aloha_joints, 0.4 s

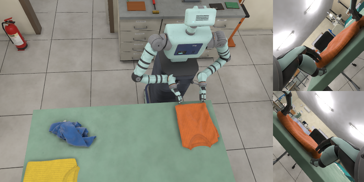R joints 28 35 -86 118 -24 -95 123, 351 -47 849, 63 13 -77, 75 15 64, 29, tips 13 18 104, 18 60 105, 3 60 105. L joints -3 40 -53 123 -44 -62 102, 353 149 850, 64 -6 -77, -76 7 -64, 30, tips 13 -18 104, 18 -60 105, 3 -60 105. Torso joints 300. Base. Camera 1022 -554 2289, -48 11 -87, 11 99 6
[-0.061, 0.697, -0.919, 2.148, -0.761, -1.091, 1.786, 0.37, 0.013, -0.018, 0.104, 0.018, -0.060, 0.105, 0.003, -0.060, 0.105, 0.495, 0.608, -1.501, 2.052, -0.414, -1.661, 2.147, 0.36, 0.013, 0.018, 0.104, 0.018, 0.060, 0.105, 0.003, 0.060, 0.105, 0.300, 0.000, 0.000, 0.000]

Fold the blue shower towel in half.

[-0.060, 0.696, -0.920, 2.148, -0.761, -1.091, 1.786, 0.37, 0.013, -0.019, 0.104, 0.018, -0.059, 0.105, 0.003, -0.060, 0.105, 0.495, 0.609, -1.501, 2.052, -0.415, -1.661, 2.148, 0.37, 0.013, 0.018, 0.104, 0.018, 0.060, 0.105, 0.003, 0.061, 0.105, 0.300, -0.009, 0.001, 0.000]
